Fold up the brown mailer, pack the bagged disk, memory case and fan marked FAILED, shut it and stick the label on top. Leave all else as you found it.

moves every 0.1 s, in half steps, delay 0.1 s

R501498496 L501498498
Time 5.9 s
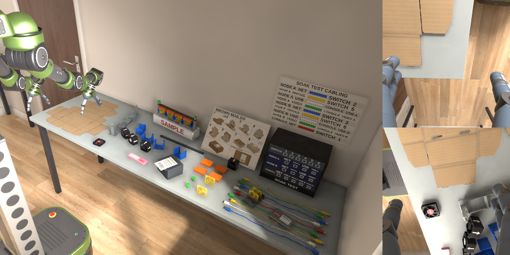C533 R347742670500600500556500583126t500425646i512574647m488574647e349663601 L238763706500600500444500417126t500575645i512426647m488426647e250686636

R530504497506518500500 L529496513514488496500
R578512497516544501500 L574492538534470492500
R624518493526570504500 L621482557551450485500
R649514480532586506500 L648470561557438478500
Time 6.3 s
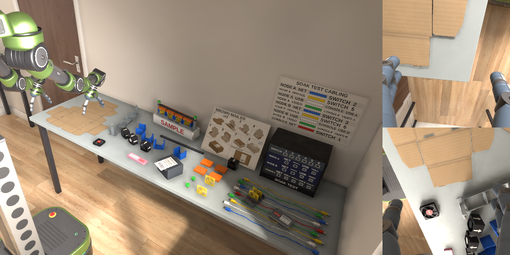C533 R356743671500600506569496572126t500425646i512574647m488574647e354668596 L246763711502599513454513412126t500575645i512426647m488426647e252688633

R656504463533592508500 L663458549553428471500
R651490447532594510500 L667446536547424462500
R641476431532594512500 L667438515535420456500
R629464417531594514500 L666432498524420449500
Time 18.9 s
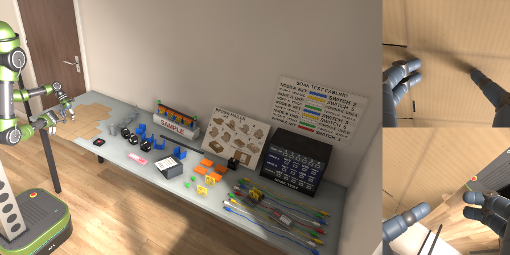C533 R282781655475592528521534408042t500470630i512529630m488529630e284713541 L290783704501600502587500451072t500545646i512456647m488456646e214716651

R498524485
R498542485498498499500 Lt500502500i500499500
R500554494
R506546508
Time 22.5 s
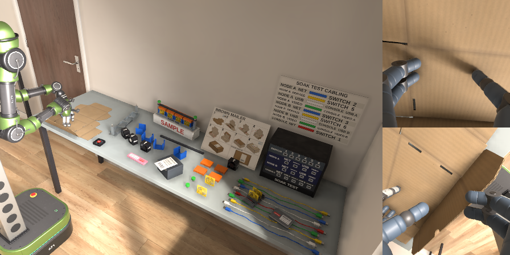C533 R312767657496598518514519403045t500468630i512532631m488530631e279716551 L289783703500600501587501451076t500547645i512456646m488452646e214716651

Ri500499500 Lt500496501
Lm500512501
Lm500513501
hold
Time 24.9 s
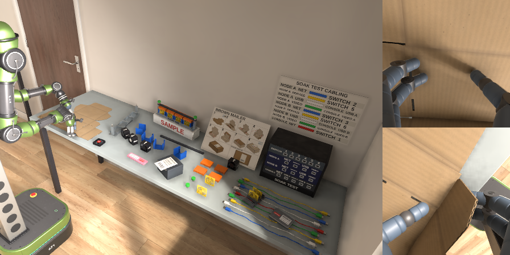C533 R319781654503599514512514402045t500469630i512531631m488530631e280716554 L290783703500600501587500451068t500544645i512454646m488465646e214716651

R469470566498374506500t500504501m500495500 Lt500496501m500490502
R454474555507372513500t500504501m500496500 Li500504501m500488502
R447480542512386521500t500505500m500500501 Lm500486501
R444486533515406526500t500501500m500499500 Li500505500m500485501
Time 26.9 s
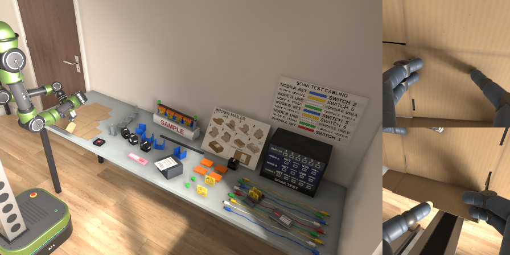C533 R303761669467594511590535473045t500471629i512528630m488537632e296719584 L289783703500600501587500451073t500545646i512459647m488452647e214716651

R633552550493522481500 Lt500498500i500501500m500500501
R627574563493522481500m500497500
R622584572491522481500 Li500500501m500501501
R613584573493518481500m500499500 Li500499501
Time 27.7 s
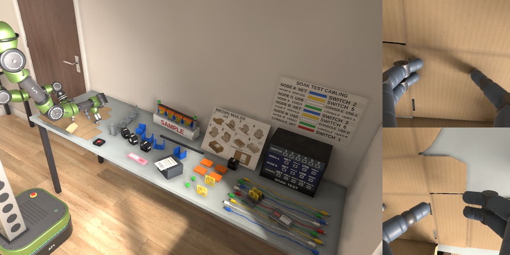C533 R343779688485599508586517452042t500470629i512529630m488529631e316710609 L289783703500600501587501451073t500545645i512459646m488452646e214716650

Li500496501m500505501
Lt500499501
R499500502 Li500495501m500506501
Lm500507501
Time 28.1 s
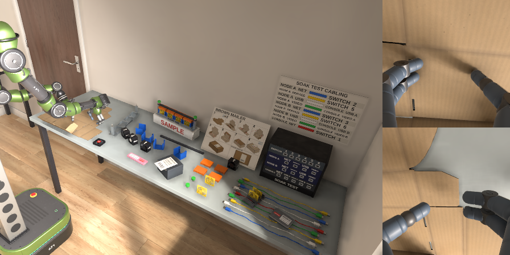C533 R345781689487599508586515452042t500470629i512529630m488529631e316710609 L289783703500600501587501451073t500545645i512459646m488453646e214716650

R499510502 Li500494501
R499524502 Li500493501m500508501
R499536502 Lt500498501i500492501
R500540500 Lm500509501
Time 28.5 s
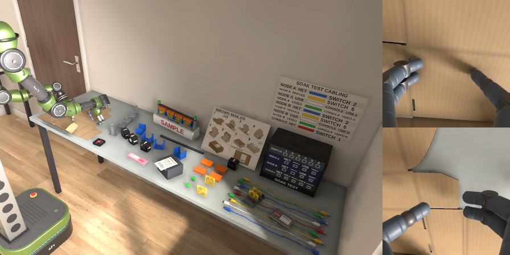C533 R345783690487599508586515452042t500470629i512529630m488529631e317709610 L289783703500600501587501451073t500546645i512459647m488453647e214716651

R495534503 Li500491501
R490522505 Lm500510501
R484510510 Li500490500
R482504511 Lm500511500
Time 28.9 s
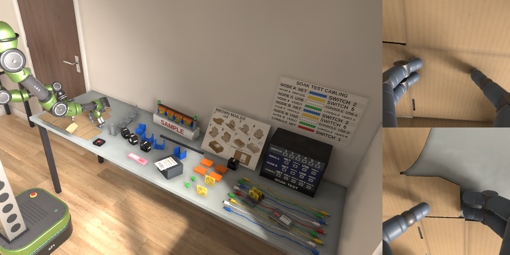C533 R344787690487599508586515452042t500470629i512529630m488529630e318709611 L289783703500600501587501451073t500545646i512458647m488453647e214716651

R482502509 Li500491500
R486502506 L491528495t500498501m500512500
R488498505 Li500497500
R491496503i500497500m500497500 Li500498500
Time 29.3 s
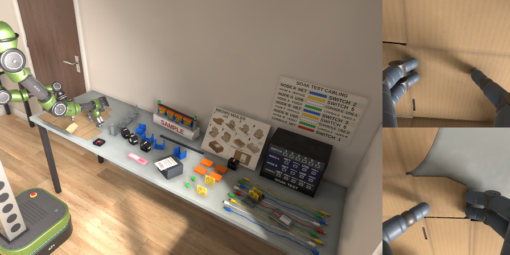C533 R342787691487599508586515451045t500470629i512532631m488532631e317709612 L289783703500600501587501451076t500546646i512451647m488453647e214716651

R491490503i500496500m500496500 Li500499500m500513500
R491484503i500495500m500494500 Li500501500
R488474505i500494499m500493499 Lm500513500
R485466508i500492498 Li500502500m500513500
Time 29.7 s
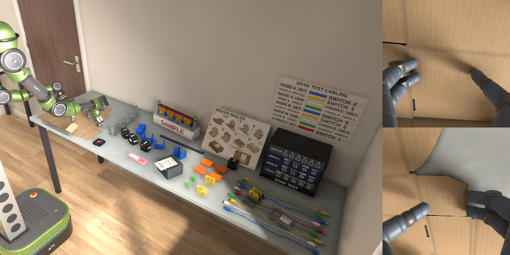C533 R342785691487599508586515451046t500470629i512534632m488534632e316709611 L289783703500600501587500451076t500546646i512452647m488454646e214716651

R480462510i500491498m500491498
R475460513m500490497 Li500503501
R468460515i500489497m500489497 Lt500497501i500504501m500513501
R462462520m500488497 Li500505501
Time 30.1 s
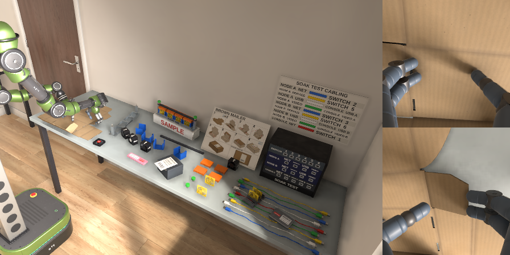C533 R341779692488599508586515451047t500470629i512534632m488534632e315710610 L289783703500600501587500451075t500546646i512451647m488457646e214716651

R455468522i500488497m500488497 Li500506500m500511501
R450474524i500488497m500488497 Li500506500
R448480526m500489498 Li500506500m500510501
R445490527i500493500m500492500 Li500504500
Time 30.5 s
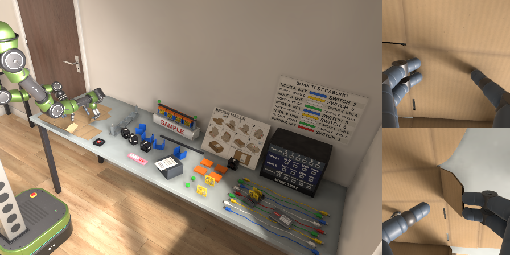C533 R334772696488599508586514451036t500470629i512523627m488524627e312711610 L289783703500600501587501451072t500546646i512456647m488458647e214716651

R448496526t500501500i500501503m500501503 Lm500509500
R452502525t500506498i500502503m500502503 Lt500497500m500508500
R455508522t500511496i500499502m500499502 Lt500496500i500501500m500507500
R458516520t500517492i500493499m500493499
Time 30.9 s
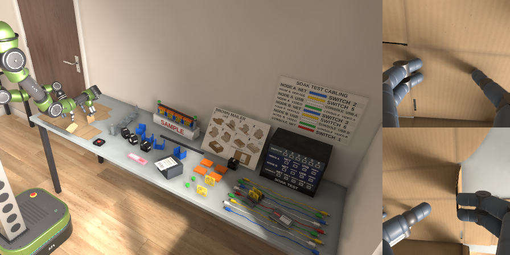C533 R327771700488599508586515452028t500475628i512520627m488520627e310711611 L289783704500600501587501451072t500547646i512458647m488459646e214716651

R460522519501500503500t500515493i500492499m500492499 Lt500495500m500506501
R463526518t500514493i500489497m500489497 Li500500499m500505501
R465530518t500510496i500490497m500490497 Li500500501
R465536518t500506500i500492499m500492499 Lt500495501i500500501m500505501
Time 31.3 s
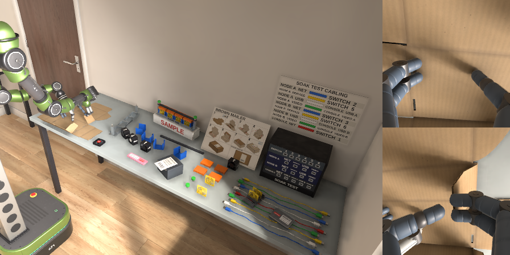C533 R322774702487599508586516452002t500491620i512511626m488511625e308711612 L289783703500600501587501451072t500546645i512457646m488458646e214716651

R467542517t500489510i500509507m500509507 Li500499500m500505501
R472546514i500512507m500512508
R479546512i500513506m500514507 L491524495t500499501i500495500m500501501
R487542508i500506502m500510503 L491516495t500500501i500494500m500500501
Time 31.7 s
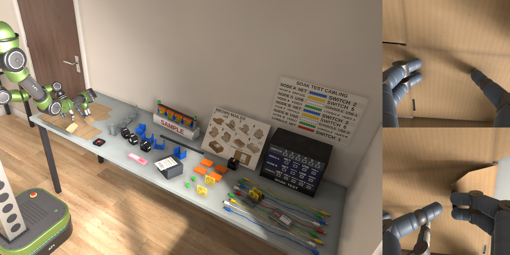C533 R317780705486599508586516452014t500484628i512516631m488515631e307710614 L289783703500600501587501451072t500546645i512457646m488457646e214716651

R490522505i500501500 L492498493t500501501i500493500m500499501
R492492504i500499499 L492472493m500497501
R493462502i500498499m500501500 L489432488t500491491i500510492m500507489
R492444500m500499500 L487386481502498501500t500489488i500512491m500511484
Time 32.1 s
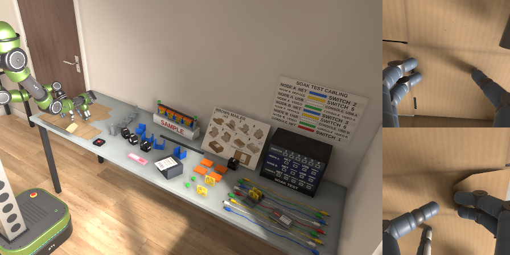C533 R316783706486599508586516452021t500482630i512518631m488523632e307709616 L288782703499600500587501451076t500546646i512451646m488456647e213717650

R484430491499512497500t500491500i500508500m500508499 L470370457501486498500t500488485i500514487m500511485
R469416473494534492500t500482504i500517504m500518502 L444382424502464494500t500494497i500505499m500500501
R462422446492560487500t500476514i500524514m500522513 L416410400501438490500t500487495i500512495m500507499
R469440413489578482500t500480515i500516513m500512513 L391432392502418486500t500499497i500503497m500499499
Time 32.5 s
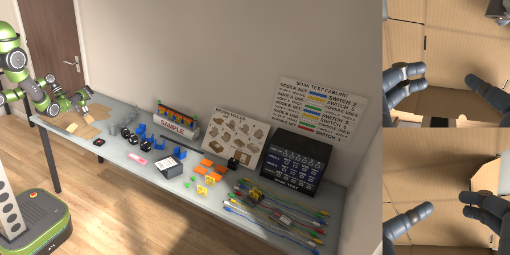C533 R313773705489599508582513444043t500471632i512528634m488533634e305712611 L284764697501600501591500459050t500533634i512465637m488467635e208718644

R473474393489586482500 L372460405503408484500t500494496i500506497m500507495
R470508388489588482500i500505504m500501504 L362494432503402482500t500504498i500498497m500499497
R467544410490574484500 L368542465503404484500
R471578445495550490500 L390590497503410484500
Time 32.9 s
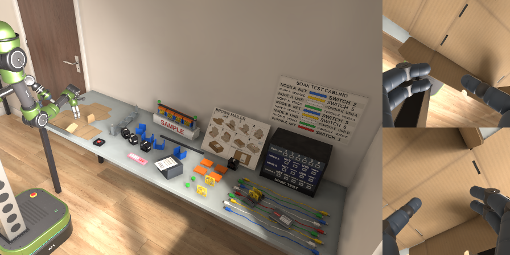C533 R309769689502600503550502413071t500454645i512543646m488543646e296718592 L265758683508600505599492506041t500529630i512471632m488472631e185718622

R481590475 L422602513504430489500i500499499
R490580491499510497500 L455578515504456493500
R495562496
R497546495
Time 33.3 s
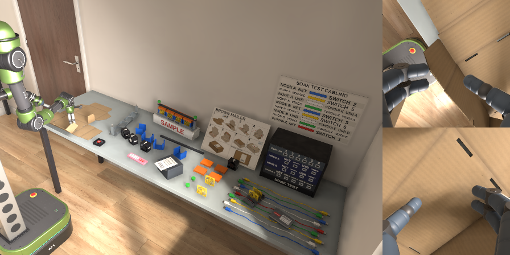C533 R306782685505600500535498406073t500454646i512545646m488544646e293719583 L253772685511599510590486542045t500531630i512470631m488470631e174713607

R497534495
hold
hold
hold
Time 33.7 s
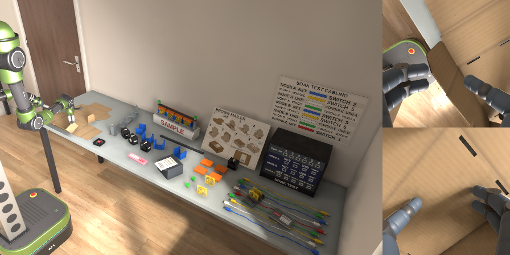C533 R305783685506600502535500406072t500455645i512545646m488545645e293719584 L252772684511599510589485543045t500531630i512470631m488470631e174713607

hold
Rt500498501m500499502
R499526491i500499500
L501500503
hold
Rt500497501m500498502
L501500503
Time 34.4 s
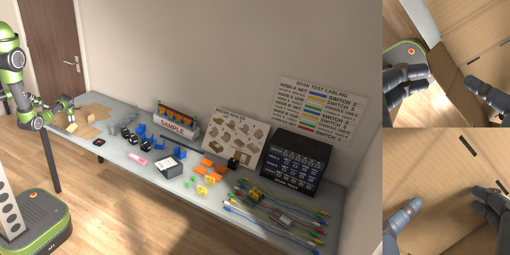C533 R305783685505600502535500406072t500455645i512544647m488545646e293719584 L252772685511599510589485542045t500531630i512470631m488470631e174713607

Rm500498503
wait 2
L501530503
Rm500499502 L501560503498498499500
Rt500497500 L501582503
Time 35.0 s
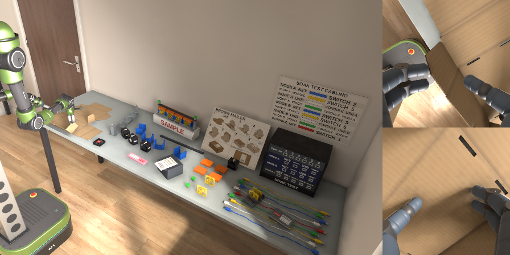C533 R305783685505600501535499406072t500455646i512544647m488544647e293719584 L252774685511599511589485542045t500531630i512470631m488470631e174713607

L505578506
Rt500497500 L518542531i500506501
L534498553498508499500t500499500i500505501
L550464554497542503500t500496498i500504499m500503499
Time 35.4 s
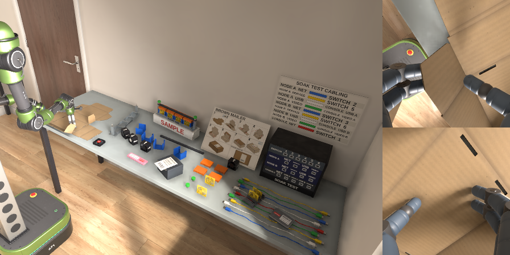C533 R306783685506600501535498406073t500454645i512544647m488544647e293719584 L253784686511599510589486543046t500531630i512468631m488469631e176714609

L560452536496582507500t500494498i500504499m500504499
Rt500498501 L566454510495616503500t500494498m500504499
L567458494494630494500t500495499i500505499m500504499
L563468480491622482500t500495499i500506499m500504499
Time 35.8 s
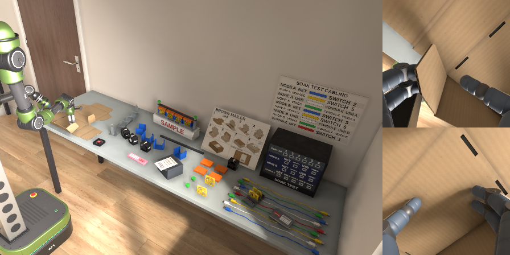C533 R305783685506600501535499406073t500454646i512544647m488544647e293719584 L263777691511599502599489496036t500525628i512470630m488474630e188719622

Rm500499501 L560476470487604475500t500495499i500507498m500505499
L553486464485582474500t500495499i500506499m500506499
L549496459483564474500t500495499i500506499m500507499
L538502458484548478500t500495498i500505499m500508498
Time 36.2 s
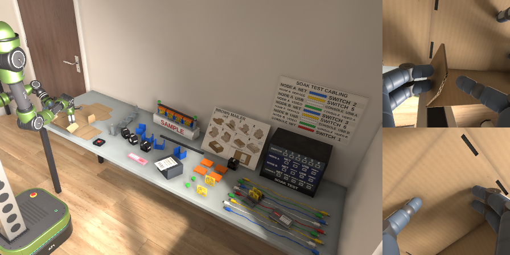C533 R305783685505600501535499406073t500455646i512544647m488545647e293719584 L271774687520597489585477453027t500520627i512477629m488475630e194720630

L530508459485538481500t500496499i500504499m500507498
L523512461488528486500i500503500
L518516464490520491500t500500501i500500501m500505500
L513516466t500500502i500500501m500502501
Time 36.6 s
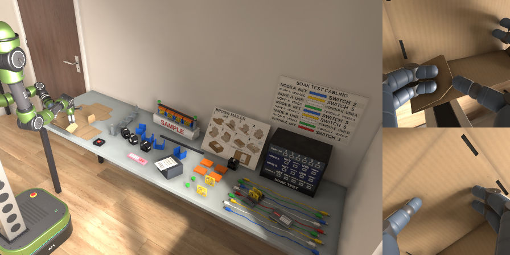C533 R305783685505600501535499406073t500455646i512544647m488545646e293719584 L276775679526593476570464438018t500516626i512481629m488482628e198720635

L507512471497506497500t500509504i500495502m500494503
L504486480m500493502
L504454489m500493502
Rt500498500 L501428496t500503500m500495501
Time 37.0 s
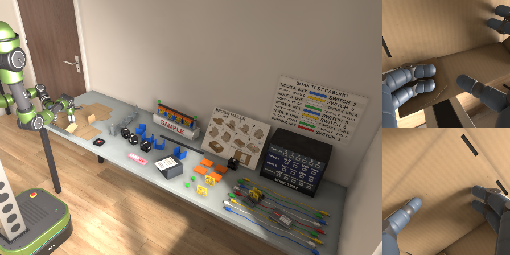C533 R306783685505600501535499406073t500454646i512544647m488545646e293719584 L277774676527593474568463437031t500524630i512477630m488476631e197720634

L496416505t500504500i500496500m500494501
L475412538503494505500t500506500i500494500m500492500
L456416579504490508500t500505500m500496499
L454448620507484513500m500499499
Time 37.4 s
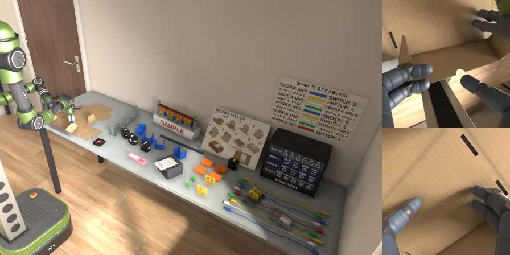C533 R306783685505600501535499406073t500454645i512544647m488544646e293719584 L276762678527593475569464437040t500528630i512473631m488470632e197720633

Rm500499502 L465490644508482513500m500502499
L487536653512480516500
L502570654513480519500
L511588650513478519500
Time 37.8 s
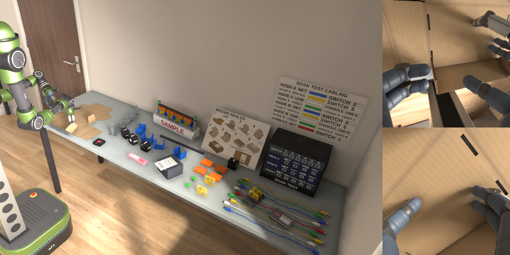C533 R306783685505600501535499406073t500454645i512544647m488544646e293719584 L271761699522596482577471443043t500530630i512471631m488470630e202719643

L511596646512480516500
L507592638512482514500
L503582623511486512500
L503558585
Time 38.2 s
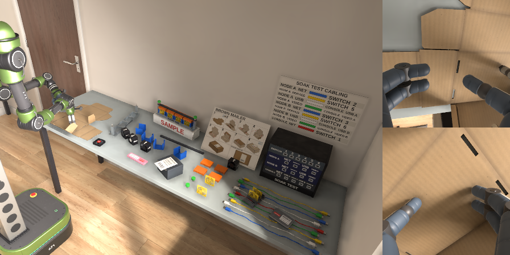C533 R305783685505600501535499406073t500455645i512544647m488545646e293719584 L272776724515598490585482451043t500530630i512471631m488471630e211714662

L502532547505494504500
Rt500498501
hold
hold
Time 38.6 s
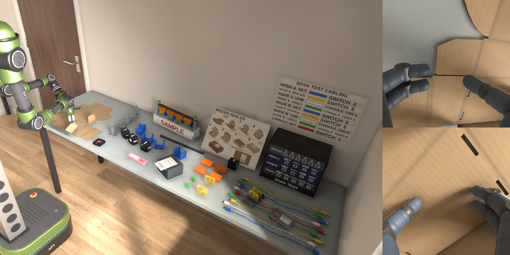C533 R305783685505600501535499406073t500455645i512544647m488545646e293719584 L272780730513599492587484452043t500530630i512471631m488471630e213712667

Rm500498502
L500500500
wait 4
L504518501
L507532504
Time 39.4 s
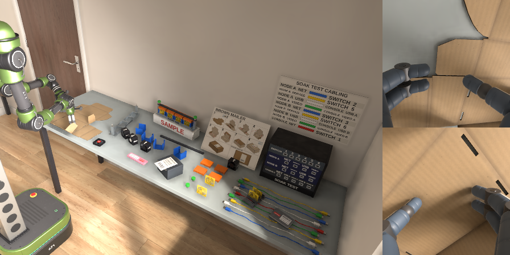C533 R305783685505600501535499406073t500455646i512544647m488545647e293719584 L272781730513599492587485453043t500530630i512471631m488471630e213712667

L509542505
L511540506
Rm500497502 L513530500
L518516495
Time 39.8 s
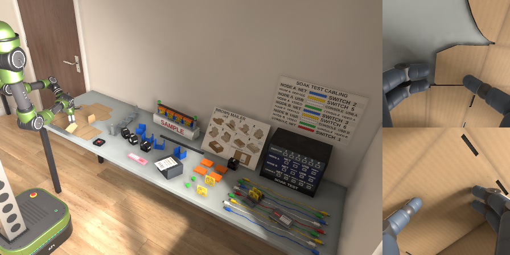C533 R305783685505600501535499406073t500455646i512544647m488545647e293719584 L273786731513599492587484452043t500530630i512471631m488471630e214711669

L518506491
L518504489
L514502490m500500501
Li500500501
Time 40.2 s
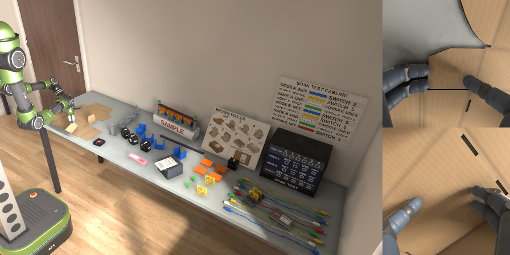C533 R305783685505600501535499406073t500455646i512544647m488545647e293719584 L276787730513599492587485453044t500530630i512470630m488470630e215710669

L508498494
L506494494m500504501
L506488494i500503500m500505500
L506480494
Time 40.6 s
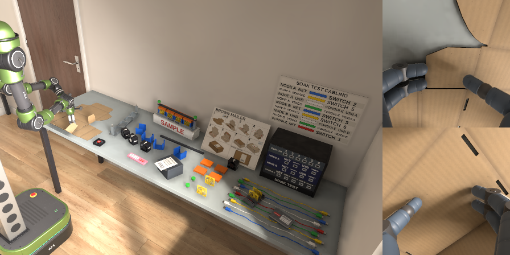C533 R305783685506600501535499406072t500455646i512544647m488545647e293719584 L277786730513599493587485452046t500530630i512468632m488467632e215711669

L511470491i500505499m500507499
Rm500496501 L516464490i500506498m500508498
Rt500497500 L521460486i500507498m500509497
L526460483m500510497
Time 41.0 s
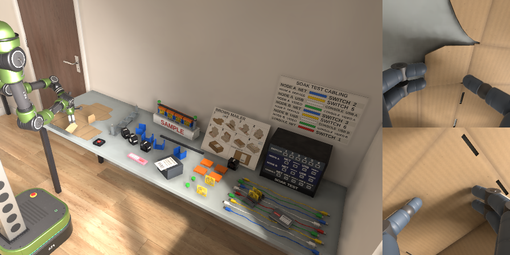C533 R305783685506600501535499406072t500455646i512544647m488545647e293719584 L277782729513599492587485452047t500530630i512467632m488466632e215711668

L532460479i500509497m500511496
L537464476i500510497m500512496
Rt500496501 L543470471i500510497m500513496
Rm500495501 L545476470i500510498m500513497
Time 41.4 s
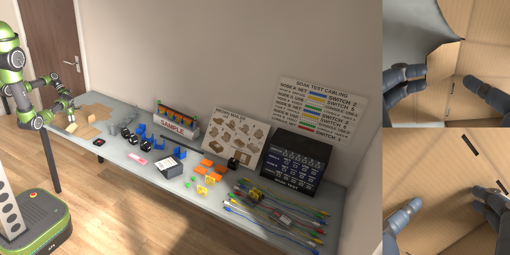C533 R305783685506600501535499406072t500455645i512544647m488545646e293719584 L281775727513599493587486452045t500530630i512469630m488468630e216712666

L550484468
L550492468t500496500i500504502m500506502
L547500471t500497499i500498504m500498504
L542506473t500491497i500499503m500499503
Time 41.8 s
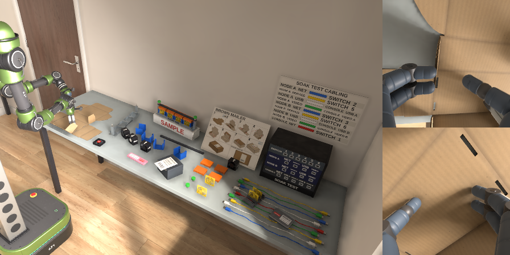C533 R306783685505600501535500406073t500453646i512544647m488544646e293719583 L289771722513599493587485452032t500528630i512480627m488479627e218712664

Rt500498501m500497502 L539514475t500486493i500504500m500504500
L537520476t500485493i500507499m500507499
Rt500499500 L534526477t500485492i500510497m500510497
L534530479t500488494i500511497m500511497
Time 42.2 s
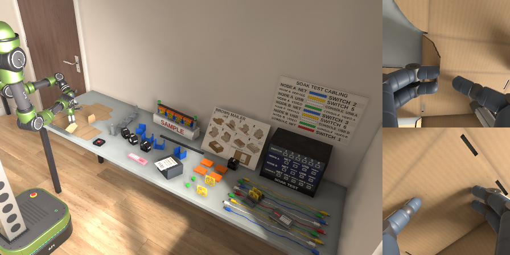C533 R306783685505600501535500406073t500454646i512544647m488544646e293719583 L294773719513599492587485452013t500514623i512485627m488483627e220712663

L533534481t500491498i500509498m500509498
L533540481t500510510i500493506m500494506
L528544484i500488508
L523546486i500486508m500490506
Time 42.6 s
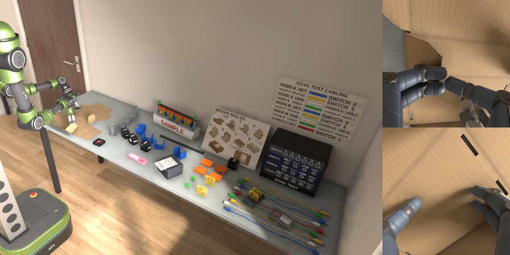C533 R306783685505600501535499406073t500454645i512544647m488544646e293719584 L300779715513599492587485452010t500513627i512487629m488486629e223711664

L516544490i500492503
L511536493m500499500
Rm500496502 L506508494t500501500
Rt500499501 L506476495
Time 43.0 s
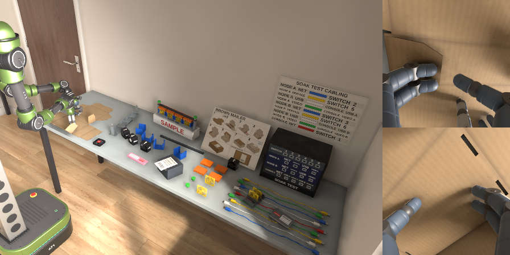C533 R306783685505600501535499406073t500454645i512544647m488544646e293719584 L302784714513599492587485453020t500518630i512480632m488482631e224710664

L506452495i500501500
L503436497t500505500i500497500m500496500
Rm500496502 L490410499t500512500i500488499m500488500
Rt500498501 L470388503i500490499m500489500
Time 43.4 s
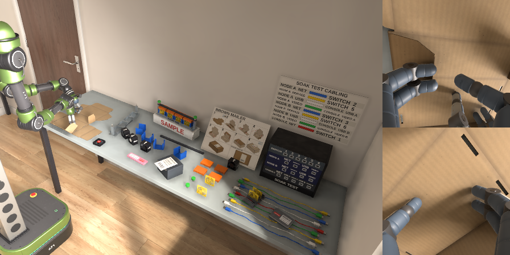C533 R306783685505600501535499406073t500455645i512544647m488545646e293719584 L303776713513599492587485452029t500523630i512476632m488479631e223711663

L431388508i500494499
L390412511500502500500
L360460513i500501500
L347506513
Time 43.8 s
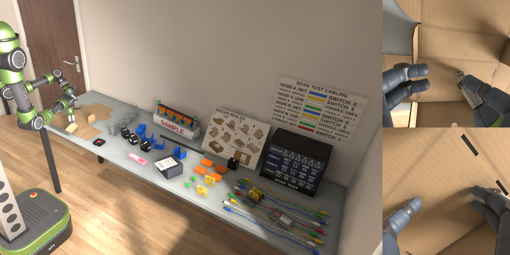C533 R306783685505600501535499406073t500455646i512544647m488545647e293719584 L289761715514599493586484452043t500530630i512470631m488471631e215714658

Rm500496502 L347546513499504502500
L349568513
L349580513499504502500
L351582514
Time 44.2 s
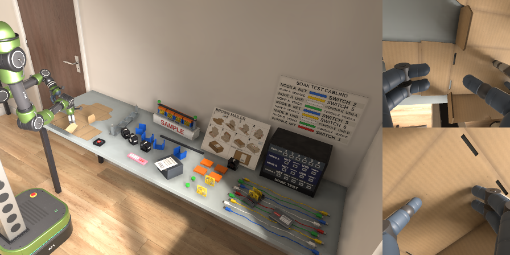C533 R306783685505600501535499406073t500455646i512544647m488545647e293719584 L269767717514599492586484451043t500530630i512471631m488471631e208717654

L360576513500502500500
Rt500498500 L377566510
L415546505
hold
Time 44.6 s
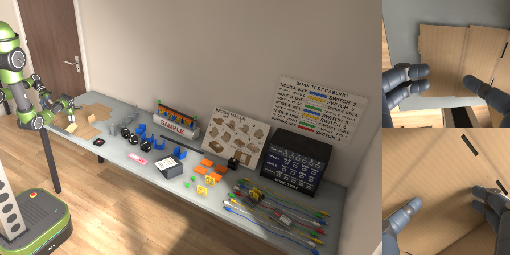C533 R306783685505600501535499406073t500455646i512544647m488545647e293719584 L247779719514599492585484450043t500530630i512471631m488471631e202718650

hold
hold
hold
hold
L501516504499502502500
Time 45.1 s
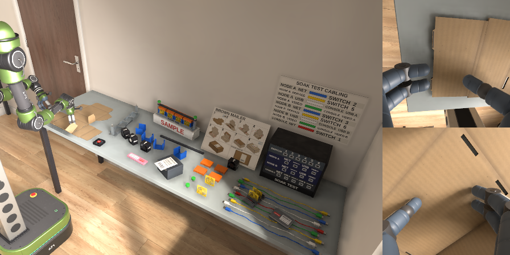C533 R306783685506600501535499406073t500455645i512544647m488545647e293719584 L244781719514599492585484450043t500530630i512471631m488471631e201718649

L503530505
Rm500495501 L502542507
L505540504
L509530499
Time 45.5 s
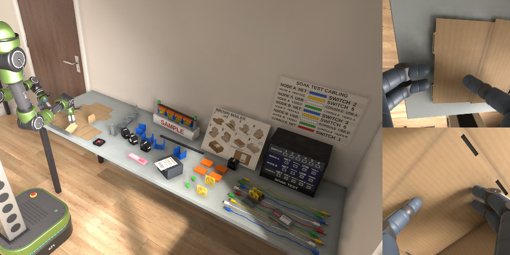C533 R306783685506600501535499406073t500454645i512544647m488545647e293719584 L244786720513599492585485449043t500530630i512471631m488471631e201718651

L514516494
L518506491
L518504489
Rt500499501
